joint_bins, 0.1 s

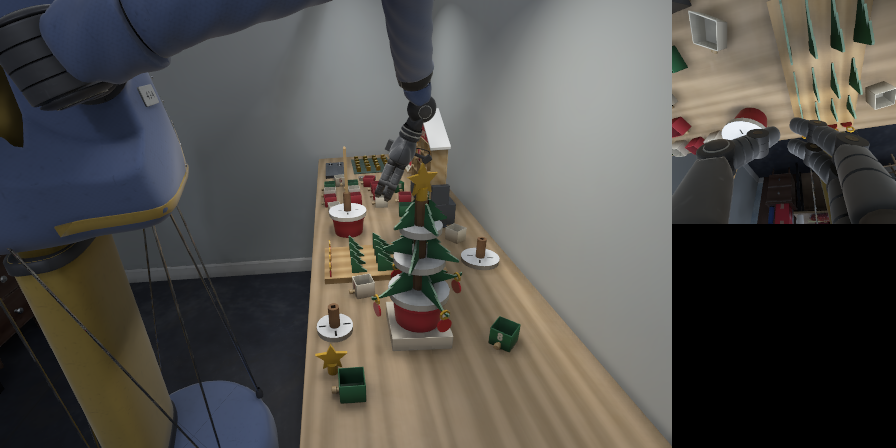R joints 107 13 -128 91 -47 37 -69, 726 46 200, -34 19 -92, -49 -87 0, 10, tips 0 -16 176, 15 16 178, -15 16 178. Torso joints 794. Base. Camera 356 -969 611, 19 88 -43, 97 -23 -6

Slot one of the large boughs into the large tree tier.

126 131 130 128 122 123 119 23 128 128 128 128 128 128 128 128 128 128 128 128 128
